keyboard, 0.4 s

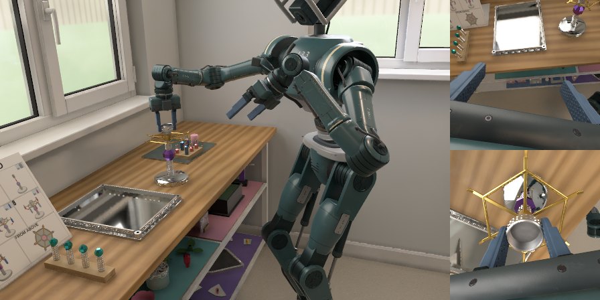R -239 440 1533, 0 100 0, 94 0 33, 47. L 39 305 1170, -69 68 23, 53 27 80, 110. Base. Camera 660, -1 33 94, 100 3 0

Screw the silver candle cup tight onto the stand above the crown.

R> e27 x10
